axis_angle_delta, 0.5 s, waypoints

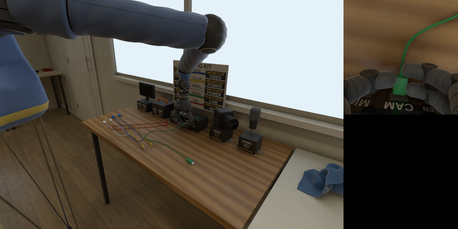R 751 -459 33, -3 -1 -100, 29 96 -2, 10, tips 0 -18 158, 15 10 160, -15 18 160. Base. Camera -228 -840 540, 84 39 -38, 42 -91 -1

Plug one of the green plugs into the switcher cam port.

position: 0.1 0.0 -0.1; rotation: -0.18 -0.87 -0.47 0.2; gripper: 0.0; thumb: 0.0 1.6 -0.9; index: 0.0 -1.2 -0.8; middle: 0.0 -1.3 -0.7
base: 0.0 0.0 0.0
